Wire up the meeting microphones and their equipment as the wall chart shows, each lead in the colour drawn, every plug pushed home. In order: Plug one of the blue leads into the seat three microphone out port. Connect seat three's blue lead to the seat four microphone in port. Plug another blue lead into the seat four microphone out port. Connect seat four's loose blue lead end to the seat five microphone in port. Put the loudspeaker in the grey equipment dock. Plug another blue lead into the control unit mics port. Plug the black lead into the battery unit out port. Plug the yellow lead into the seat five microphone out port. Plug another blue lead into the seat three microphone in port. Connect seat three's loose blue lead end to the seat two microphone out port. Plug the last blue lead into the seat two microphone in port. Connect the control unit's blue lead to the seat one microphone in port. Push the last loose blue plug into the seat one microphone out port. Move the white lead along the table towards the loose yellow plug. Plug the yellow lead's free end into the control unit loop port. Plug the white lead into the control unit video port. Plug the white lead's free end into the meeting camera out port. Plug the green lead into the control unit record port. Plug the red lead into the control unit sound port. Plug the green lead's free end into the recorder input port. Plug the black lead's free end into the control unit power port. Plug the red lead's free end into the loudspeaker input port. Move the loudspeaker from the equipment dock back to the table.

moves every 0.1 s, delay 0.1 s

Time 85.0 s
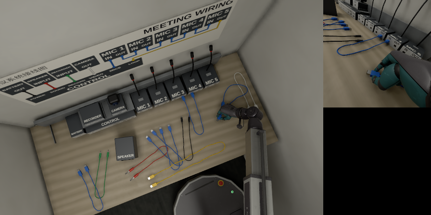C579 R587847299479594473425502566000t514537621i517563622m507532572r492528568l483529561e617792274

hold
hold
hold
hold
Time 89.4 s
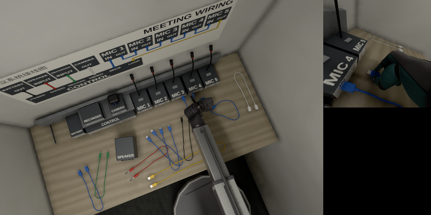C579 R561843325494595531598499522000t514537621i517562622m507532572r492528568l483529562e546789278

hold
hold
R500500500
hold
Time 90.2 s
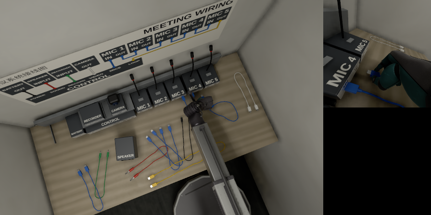C579 R561843326494595531597499522000t514537621i517562622m507532572r492528568l483529562e546789279

hold
hold
hold
hold
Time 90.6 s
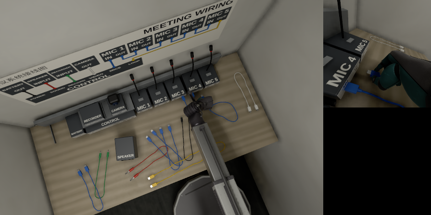C579 R561843326494595531597499522000t514537621i517562622m507532572r492528568l483529562e546789279

hold
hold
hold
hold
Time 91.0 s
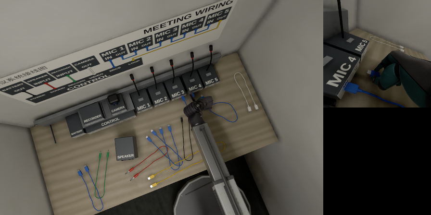C579 R561843326494595531597499522000t514537621i517562622m507532572r492528568l483529562e546789279

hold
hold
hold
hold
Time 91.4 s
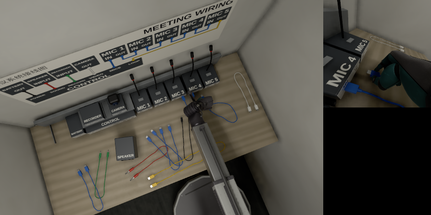C579 R561843326494595531597499522000t514537621i517562622m507532572r492528568l483529562e546789279

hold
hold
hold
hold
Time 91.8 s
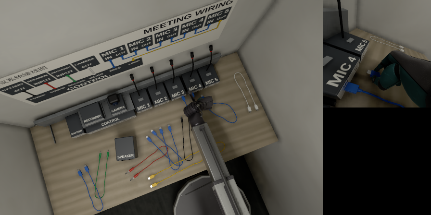C579 R561843326494595531597499522000t514537621i517562622m507532572r492528568l483529562e546789279

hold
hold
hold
R499500502
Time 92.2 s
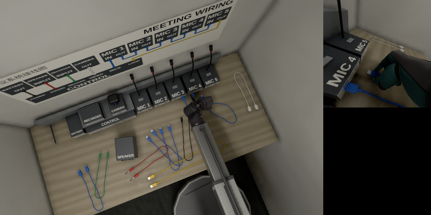C579 R561843326494595531597499522000t514537621i517562622m507532572r492528568l483529562e546789279

R499500504500501500500
R498500505
R498500505499501500500
R498500505
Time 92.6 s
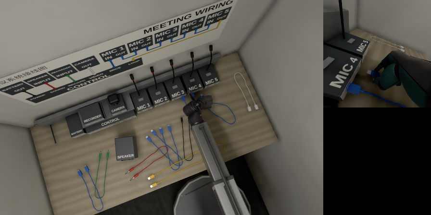C579 R560843328494595531598499521000t514537621i517562622m507532572r492528568l483529562e545789281

R498500505
R498500505
R498500506499501499500
R498500506
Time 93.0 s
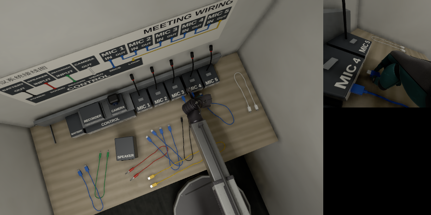C579 R559843330495595530598499520000t514537621i517562622m507532572r492528568l483529562e544789283

R498500505
R499500505
R499500505499501500500
R498500505
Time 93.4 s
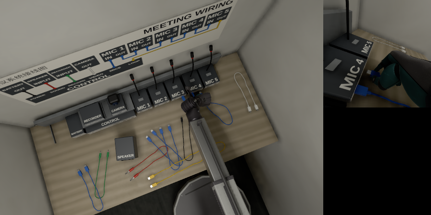C579 R558843332495595529598499520000t514537621i517562622m507532572r492528568l483529562e543789285

R498500505
R499500505
R499500504
R499500504
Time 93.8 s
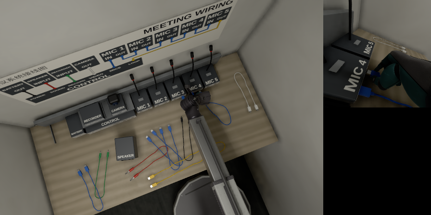C579 R557843333495596529598499519000t514537621i517562622m507532572r492528568l483529562e542789288

R499500503
R499500503
R499500503
R499500503
